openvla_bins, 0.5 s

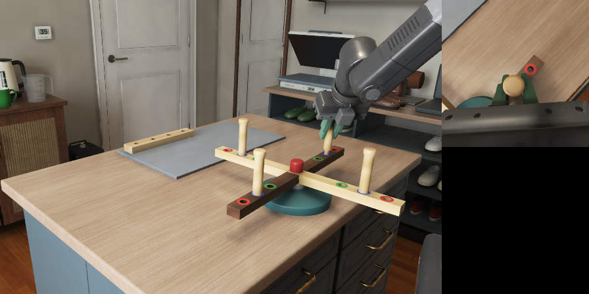R 264 -34 949, -8 62 78, 99 0 10, 18. Base. Camera 397, 3 -94 -33

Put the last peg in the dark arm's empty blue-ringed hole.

126 136 133 128 128 128 0 128 128 128
